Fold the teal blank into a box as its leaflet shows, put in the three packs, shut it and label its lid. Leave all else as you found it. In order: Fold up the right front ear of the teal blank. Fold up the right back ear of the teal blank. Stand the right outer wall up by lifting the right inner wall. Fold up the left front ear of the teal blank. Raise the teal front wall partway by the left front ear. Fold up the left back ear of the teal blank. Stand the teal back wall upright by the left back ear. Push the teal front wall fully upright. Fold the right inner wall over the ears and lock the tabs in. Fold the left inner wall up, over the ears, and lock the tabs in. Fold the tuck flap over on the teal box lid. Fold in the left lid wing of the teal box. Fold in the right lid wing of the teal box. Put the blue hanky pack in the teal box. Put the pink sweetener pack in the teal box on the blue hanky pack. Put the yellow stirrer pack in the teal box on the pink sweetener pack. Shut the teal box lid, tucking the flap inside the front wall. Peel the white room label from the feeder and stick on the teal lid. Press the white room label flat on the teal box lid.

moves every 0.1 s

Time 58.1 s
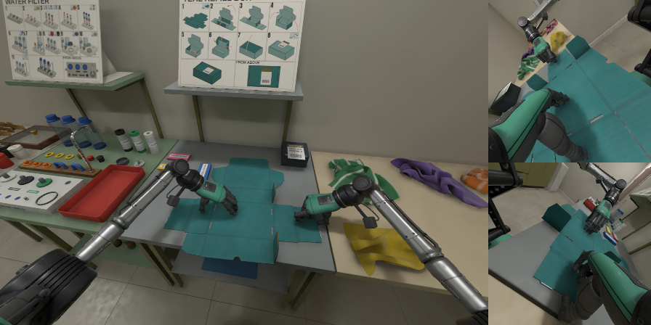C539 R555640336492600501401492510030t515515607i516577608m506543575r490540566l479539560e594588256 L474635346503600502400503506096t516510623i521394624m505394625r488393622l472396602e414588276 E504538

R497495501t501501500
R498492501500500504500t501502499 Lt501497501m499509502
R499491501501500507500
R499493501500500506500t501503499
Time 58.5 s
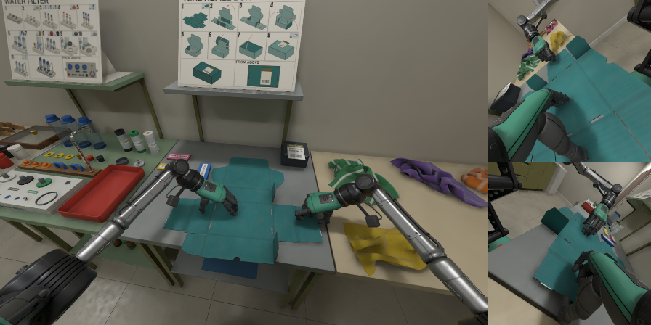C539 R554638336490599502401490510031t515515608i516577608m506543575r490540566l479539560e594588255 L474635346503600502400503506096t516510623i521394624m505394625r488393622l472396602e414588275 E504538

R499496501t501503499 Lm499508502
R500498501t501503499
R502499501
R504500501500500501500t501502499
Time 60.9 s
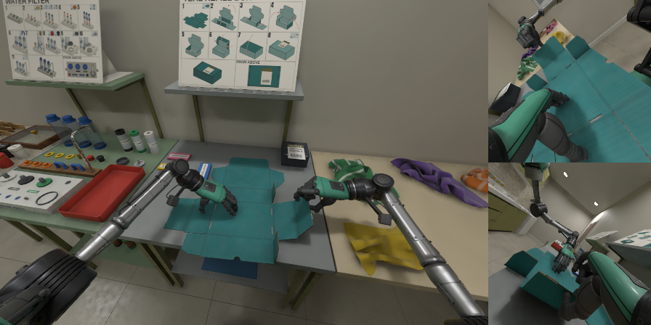C539 R543615337439579506422438507028t515518606i516577608m506543575r490540566l479539560e590592254 L474635346503600502400503506096t516509623i521394624m504394625r488393622l472396602e414588276 E504538

hold
hold
Rt500499500
Lt503498500m499505501
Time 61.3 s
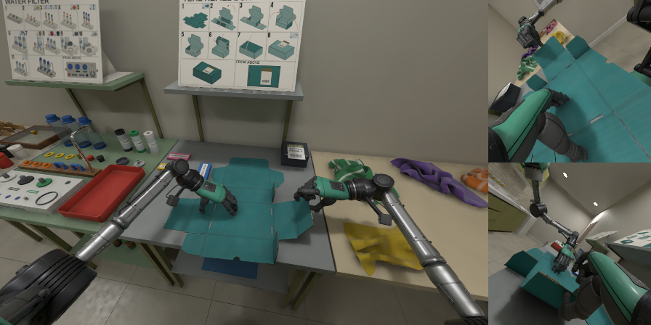C539 R543615337438579506422438507028t515518606i516577608m506543575r490540566l479539560e590592254 L474635346503600502400503506096t516509623i521394624m504394625r488393622l472396602e414588276 E504538

Rt501499500
hold
Lm499505502
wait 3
Lm499505503
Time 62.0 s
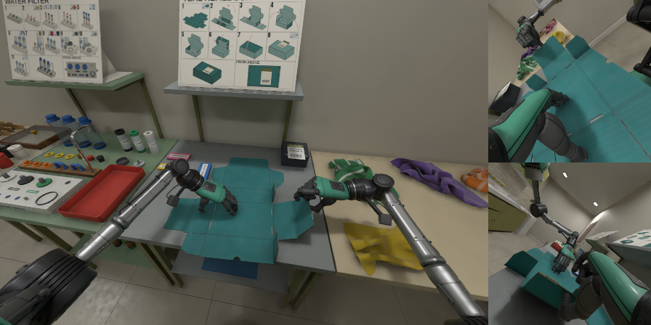C539 R543615337438579506422438507029t516517607i516577608m506543575r490540566l479539560e590592254 L474635346503600502400502506096t516509622i521394624m504394625r488393622l472396602e414588276 E504538

hold
hold
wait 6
Rt500501500 Lm498505502
hold
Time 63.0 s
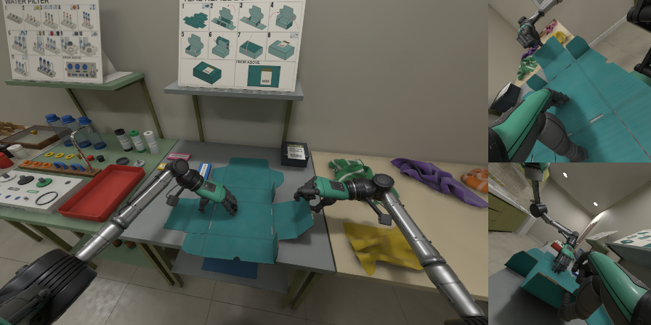C539 R543615337438579506422438507029t516517607i516577608m506543575r490540566l479539560e590592254 L474635346503600502400503506096t516509622i521394624m504394625r488393622l472396602e414588276 E504538

hold
hold
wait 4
Rt500499500
Lm498505501
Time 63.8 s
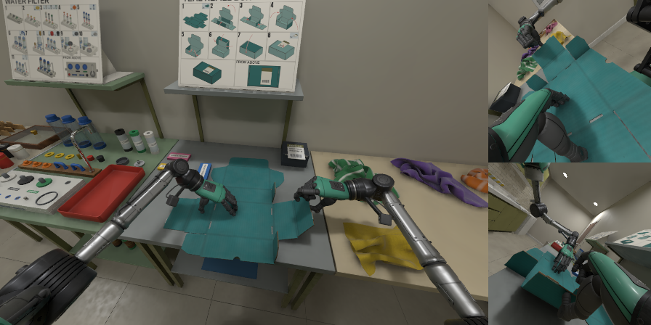C539 R543615337438579506422438507029t516517607i516577608m506543575r490540566l479539560e590592254 L474635346503600502400503507096t516509622i521394624m504394625r488393622l472396602e414588276 E504538

hold
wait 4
Rt500501500
Lm499505503
Rt500501499
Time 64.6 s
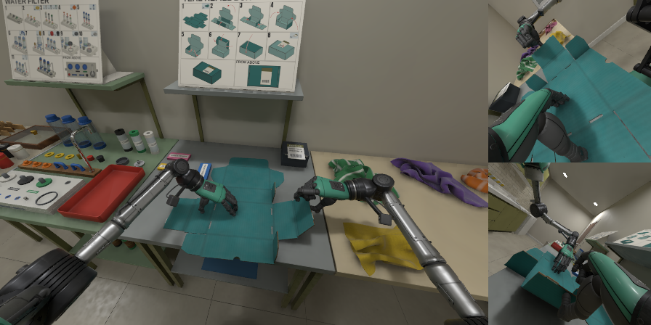C539 R543615337438579506422438507029t516517607i516577608m506543575r490540566l479539560e590592254 L474635346503600502400502507096t516509622i521394624m504394625r488393622l472396602e414588276 E504538

hold
hold
hold
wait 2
Rt500499500
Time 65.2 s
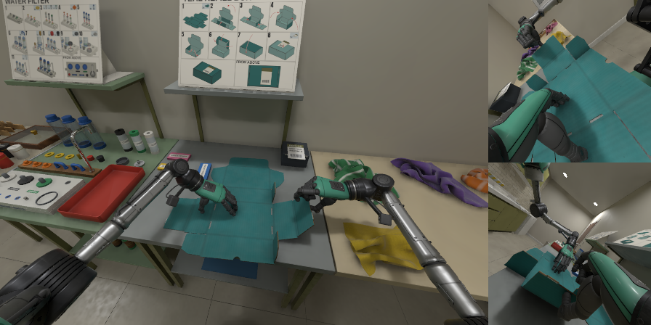C539 R543615337438579506422438507028t516518606i516577608m506543575r490540566l479539560e590592254 L474635346503600502400503507096t516509622i521394624m504394625r488393622l472396602e414588276 E504538

R492496503t499494504i499504504
R478486504t499487512i499510513
R466480505500500499500t499483516i500511516
R460480505t499485513i500511511 Lm498505502
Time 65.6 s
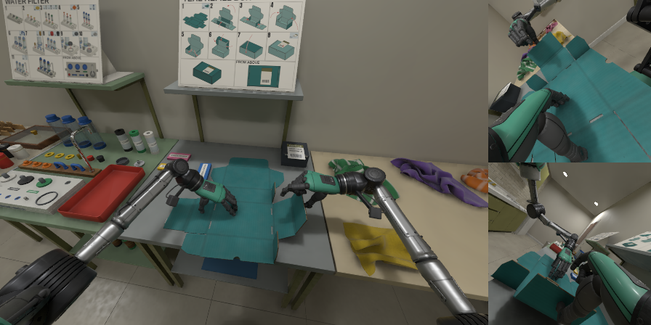C539 R533609338439579506421439507051t515500621i515589623m506543575r490540566l479539560e588592255 L473635346503600502400503506096t516509622i521394624m504394625r488393622l472396602e414588276 E504538

R459486505499500498500t500496507
R460493502499500498500t501502502i500503501
R463499500500500498500t503505501
R467506499500500498500t503505500
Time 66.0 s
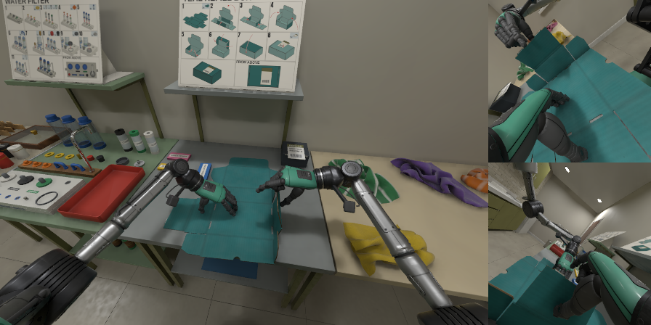C539 R517606338442581506419442507055t516498625i515594625m506543575r490540566l479539560e583594258 L474635346503600502400503507096t516509622i521394624m504394625r488393622l472396602e414588276 E504538

R472509499t501504500
R478510498 Lm498505501
R483508498
R485505501
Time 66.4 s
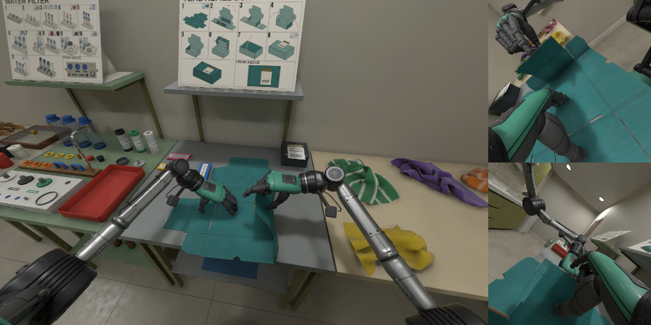C539 R508609336442582506419442507053t516501625i515594625m506543575r490540566l479539560e579596258 L474635346503600502400503507096t516509622i521394624m504394625r488393622l472396602e414588276 E504538

R486503503t500500499 Lm499505502
R488503503
R490505503t499500500
R492507502
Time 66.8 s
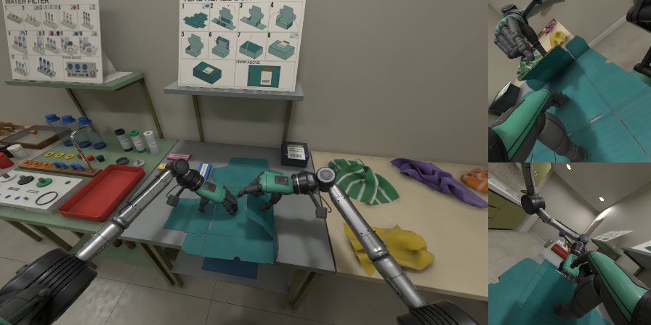C539 R503611337442582506419442507053t516501624i515594625m506543575r490540566l479539560e576596259 L474635346503600502400503507096t516509622i521394624m504393625r488393622l472396602e414588276 E504538

R493509502
R495510503
R501500502499501497500t500499500
R513478501499501493500
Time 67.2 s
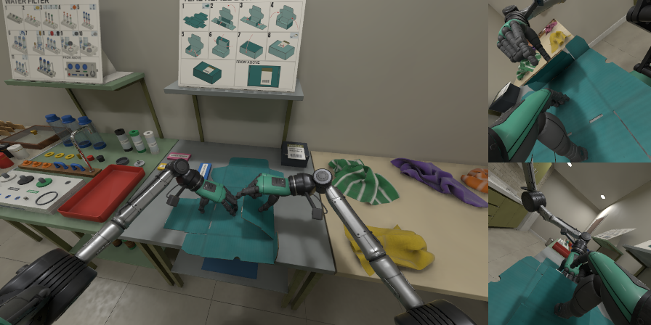C539 R503611337445583506417445508053t515500624i515594625m506543575r490540566l479539560e576596259 L474635346503600502400503507096t516509622i521394624m504393625r488393622l472396602e414588276 E504538

R519465501499500488500t500499500
R515467502498499484500 Lm499505503
R508474503498500482500 L491506494498499502500
R504476505498500482500 L477492484498501500500
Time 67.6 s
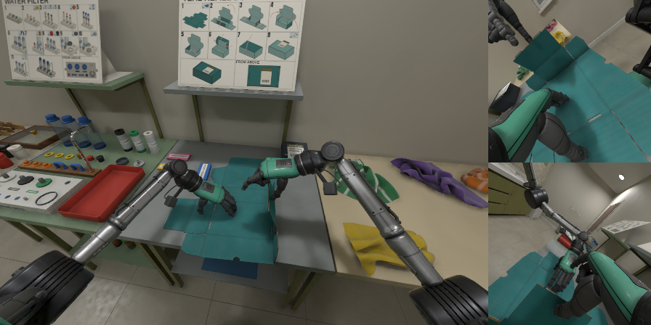C539 R509598337466594504406466509054t515500624i515594625m506543575r490540566l479539560e582589265 L471635344503600501400503506096t517508623i521394624m502393626r487393622l472396602e413588274 E504538

R502481504498500485500 L467478477498502497500
R500489501499500492500 L464466475499502495500t498502501m501501500
L471469477499502496500t497503501m501497498
L486483487m501496498
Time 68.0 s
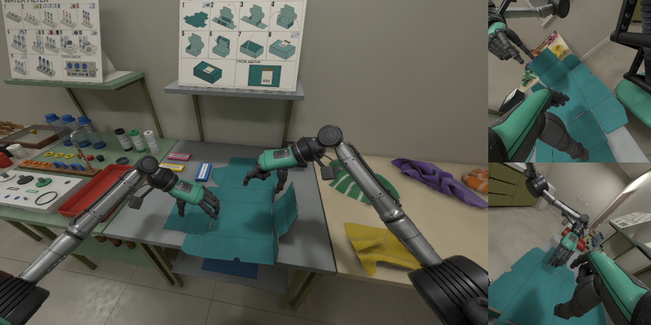C539 R510594338476597503403476509054t515500624i515594625m506543575r490540566l479539560e584584271 L459623335509600500401509510096t516511624i521394624m504396626r488393622l472396602e401586266 E504538

Lt498502499
L500500501
hold
hold
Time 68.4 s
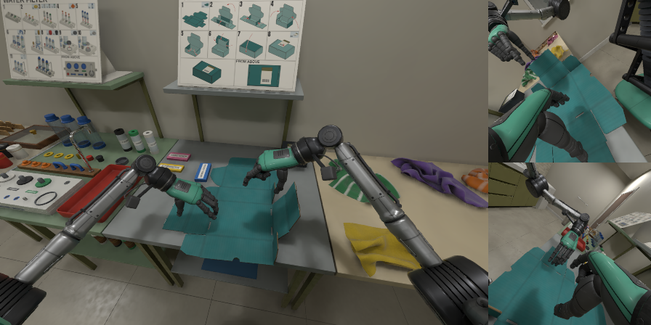C539 R510594338476597503403476509054t515500624i515594625m506543575r490540566l479539560e583584271 L459623334509600499401509510096t515513623i521394624m504394626r488393622l472396602e400585264 E504538

R500499499
R500499498 L499500498
R500499498 L499500499
hold
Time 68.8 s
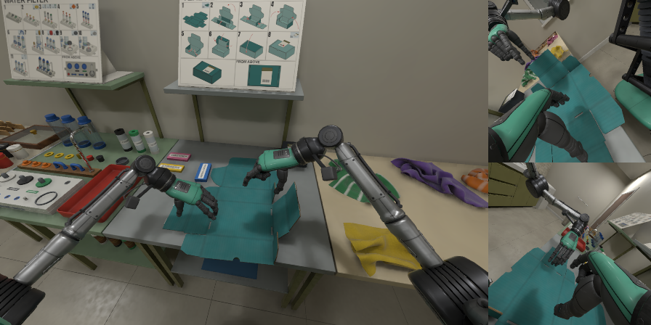C539 R510594337476597503403476509054t515500624i515594625m506543575r490540566l479539560e583584271 L459623334509600499401509510096t515513623i521394624m504394626r488393622l472396602e400585264 E504538

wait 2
Rt500499500i500501500
Rt500497500i501503500m499501509r500500503
Rt500493500i503507500m499508529r499501523l501497511
Rt500491499i505508500m498535546r497524548l499506535
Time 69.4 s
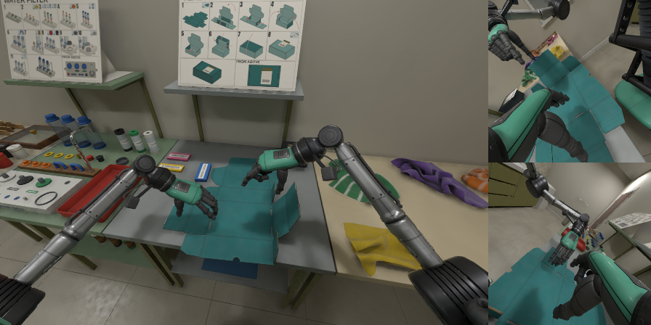C539 R510594337476597503403476509064t515494624i517600625m505547596r490538582l480536567e583584271 L459623334509600499401509510096t515513623i521394624m504394626r488393622l472396602e400585264 E504538

Rt500492498i505506499m499554538r496550550l495537547
Rt500495499i502504499m499547519r498563529l491565529
Ri501503499r500537508l494551509
Rm500514500r501517498l499526495
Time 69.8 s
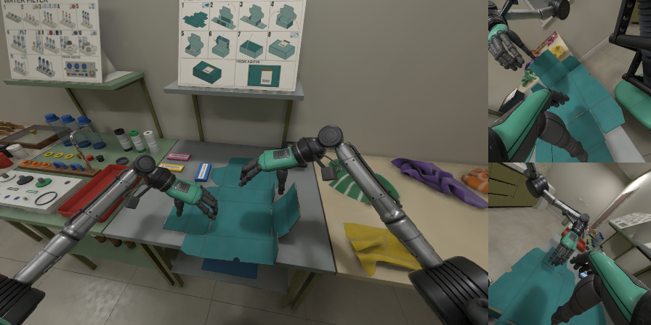C539 R510594337476597503403476509096t515488623i521606624m504599626r487599623l472597606e583584271 L459623334509600499401509510096t515513623i521394624m504394626r488393622l472396602e400585264 E504538

Rr500508498l500511495
hold
Lm500501500
Li498500500m500518499r500508501l500501501
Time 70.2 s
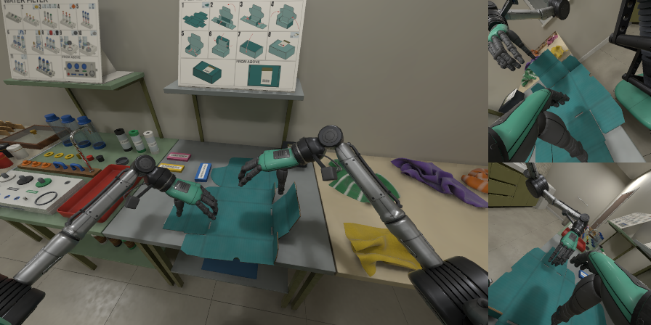C539 R510594337476597503403476509096t515488623i521606624m504606626r487606622l472603603e583584271 L459623334509600499401509510096t515513623i521394624m504395626r488393622l472396602e400585264 E504538

Rr500501500 Li496500500m500545486r500538496l502520507
Li495500500m501556462r502563471l505552498
Lm502538455r502552450l507562471
Li498500500m502516469r502525452l505540452
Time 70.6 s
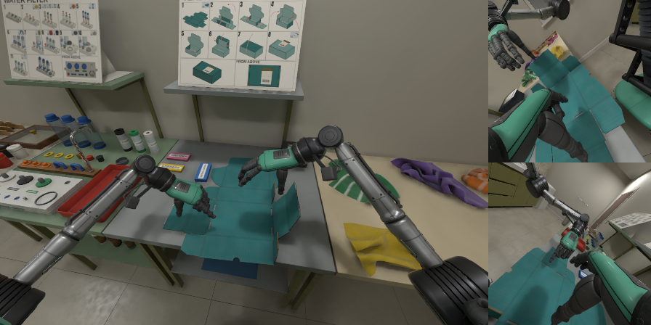C539 R510594337476597503403476509096t515488623i521606624m504606626r487607622l472603603e583584271 L459623334509600499401509509072t515512623i516396624m505454584r489459582l478458588e400585264 E504538

Lm501503489r501504474
Lm500502494l500499483
Lm500501495l501500498
Lr500500499l501500498
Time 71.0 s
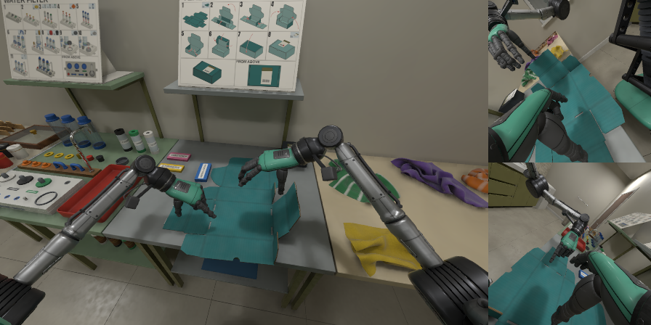C539 R510594337476597503403476509096t515488623i521606624m504606626r487607622l472603603e583584271 L459623334509600499401509509072t515512623i515394624m506456576r490460567l479461561e400585264 E504538

hold
hold
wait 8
R490510501499500493500 L499500498t501494502i500501501
R481521503499500486500 L498501496500500499500t501487502i500507502
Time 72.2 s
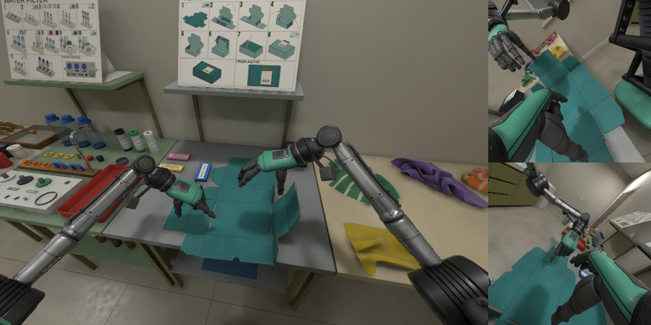C539 R509596337479598502403479509096t515488623i521606624m504606626r487607622l472603603e582584272 L458623334509600499401509510071t515511623i515395624m506457574r490460566l479461560e400585264 E504538

R479526503499500483500 L497502495500500498500t500485500i499512501
R482529503499500485500 L497502495t500487496i500512500
R488537502499501491500 L497502495500500499500t500490491i500508498
R494545501 L498502495500500499500t501488484i500509490
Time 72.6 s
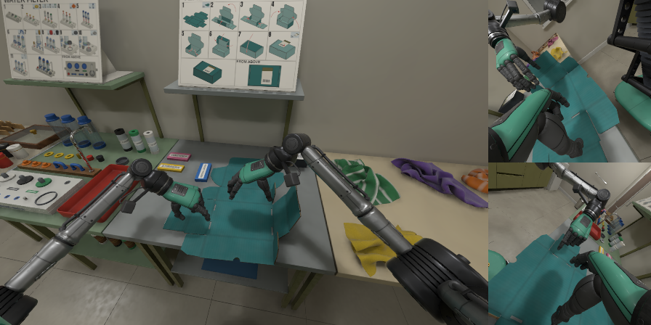C539 R503607338499600500400499509096t515488623i521606624m504606626r487607622l472603603e576583276 L458624332511599499401511510047t515494622i515409625m506457574r490460566l479461560e399586262 E504538

R498549500 L499501495500500499500t500492488i500512483
R500549500 L499502495500500499500t500496492i501510485
R500546500 L498502495500500498500t499498498i500499502
R500541500 L497502495t500491497i500503504m500500498r500499498l500499498
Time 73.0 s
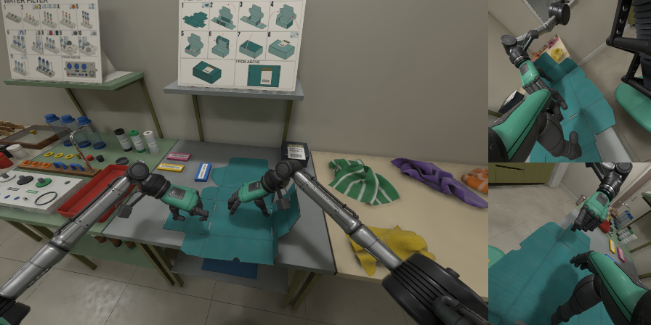C539 R501630338500600500400500510096t515488623i521606624m504606626r487607622l472603603e573588272 L457625330513599499401513509030t516484608i516422611m506457574r490460566l479461560e397586259 E504538

R500528500 L497502495499500499500t500500501i500499499m500499500r500499500l500499500
R500515500 L497502495499500499500t500497500i501507493m500500499r500500499l500500499
R502513499 L498502496500500499500t501493498i502511492m500500497r500500497l500500497
R501513500 L497504495500500498500t500502499i500500497m500500501r500500501l500500501
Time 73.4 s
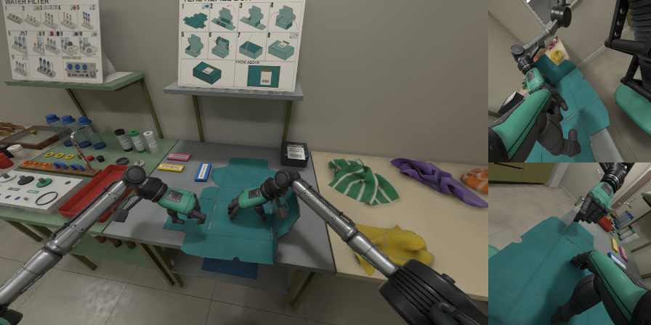C539 R501636339497600501401497510096t514487623i521606624m505605625r487607622l472603603e572589272 L456626328514599499401514509022t516479607i517428608m506456572r490460564l479461558e396586258 E504538

R501513500m499502501 L493512489499500496500t500504499
Rm498502501 L490521483499501494500i499493501r500500502l500500502
R502513499t501502501m498503501 L492526486
Rm497504501 L495527494500500498500t500501500
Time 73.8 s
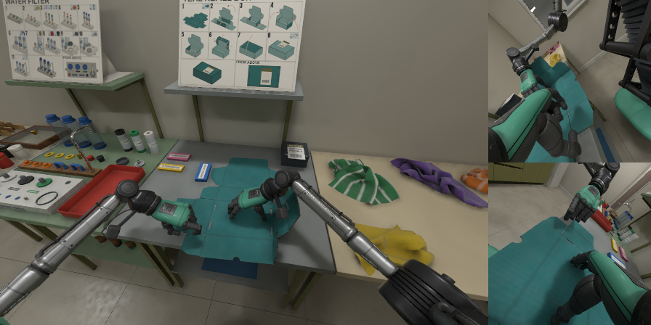C539 R501636339497600502401497510096t515486622i521606624m505604624r487607622l472603603e572589272 L453633322520598499403520510028t516482606i516423608m506456574r490460566l479461560e394587251 E504538

Rt501503501 L498521499
L500514501
Rm498505501
Rt502503501
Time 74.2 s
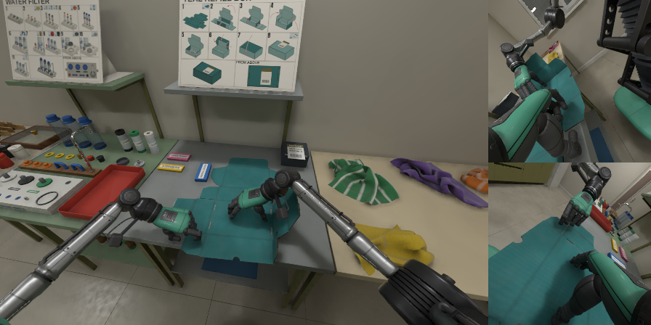C539 R501636339497600502401497510096t514487623i521606624m504605625r487607622l472603603e572589272 L452638321521598499403521510028t516482606i516423608m506456574r490460566l478461560e395588250 E504538

Rt502503501 L500504502499500500500
Rt502504501m497505501
hold
Rm497506501 Lt500501501
Lt500502501
Rt503504501m497506501
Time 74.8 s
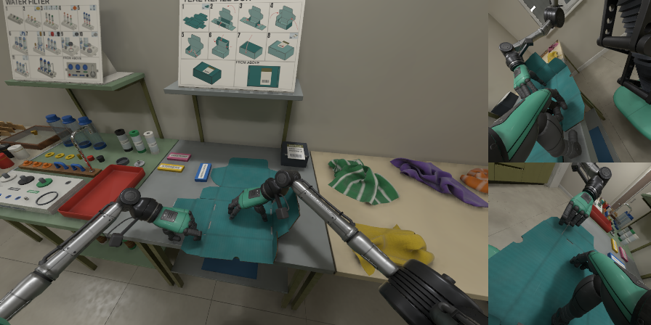C539 R501636339497600502400497509096t514487622i521606624m504606625r487607622l472603603e572589272 L452638321520598499403520509028t516483607i516423608m506456574r490460566l478461560e395588250 E504538

Rm497506501
Rt503504501
Rt503504501
Rt503505501
hold
Lt499501500
Rt503503500
Rm497505500
